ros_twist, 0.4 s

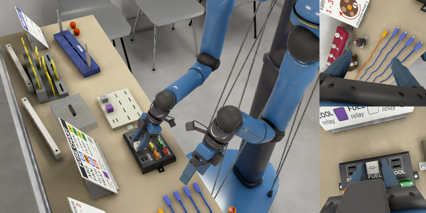R 507 -54 66, 52 0 -86, -1 -100 0, 42. L 459 271 255, 50 7 -87, -81 -33 -49, 94. Base. Camera 846 779 1216, -32 -61 -72, -89 45 1

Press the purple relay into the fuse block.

right_twist: {linear: {x: 0.011, y: -0.116, z: 0.091}, angular: {x: 0.00, y: 0.00, z: 0.00}}
right_gripper: {position: 0.042}
left_twist: {linear: {x: 0.000, y: 0.000, z: 0.000}, angular: {x: 0.00, y: 0.00, z: 0.00}}
left_gripper: {position: 0.094}
cmd_vel: {linear: {x: 0.000, y: 0.000}, angular: {z: 0.000}}
